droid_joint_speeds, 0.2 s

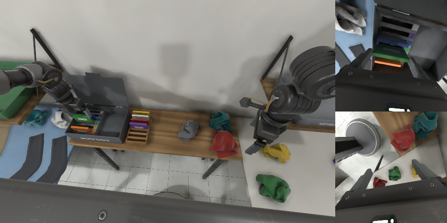R joints -58 146 41 137 -51 -1 112, 380 -270 302, 0 0 -100, 94 -34 0, 110. L joints 82 52 -117 68 -57 7 109, 521 531 120, 0 0 -100, 0 -100 0, 99. Torso joints 893. Base. Head 6 54. Camera 123 7 779, 58 6 -81, 10 -99 0

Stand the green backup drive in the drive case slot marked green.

[0.00, 0.00, 0.00, 0.00, 0.00, 0.00, -0.01, 0.00, -0.12, -0.05, 0.01, -0.10, 0.09, 0.00, -0.02, 0.20, 0.000, 0.000, 0.000, 0.00, 0.00, 0.00]
